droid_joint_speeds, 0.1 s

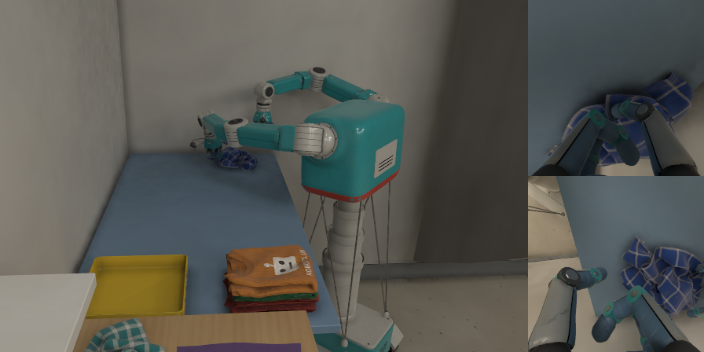R joints 106 29 -83 85 105 -83 84, 457 -11 151, 0 0 -100, 99 -14 0, 33, tips 0 -23 123, -17 0 79, 0 23 123, -98 0 106. L joints 84 18 -64 33 94 -74 -143, 643 76 36, 6 -35 -94, 98 18 0, 0, tips 0 3 119, -17 0 79, 0 -9 123, -98 0 106. Torso joints 354. Base. Camera -705 1567 786, 54 -75 -38, -80 -60 4

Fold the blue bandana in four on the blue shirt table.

[0.01, 0.00, 0.00, 0.00, 0.00, -0.01, 0.00, 0.74, 0.000, 0.000, 0.000, 0.000, 0.000, 0.000, 0.000, 0.000, 0.000, 0.000, 0.000, 0.000, 0.31, 0.19, -0.50, 0.12, 0.48, -0.12, 0.21, 1.00, 0.000, 0.000, 0.000, 0.000, 0.000, 0.000, 0.000, 0.000, 0.000, 0.000, 0.000, 0.000, -0.003, 0.000, 0.000, 0.00]
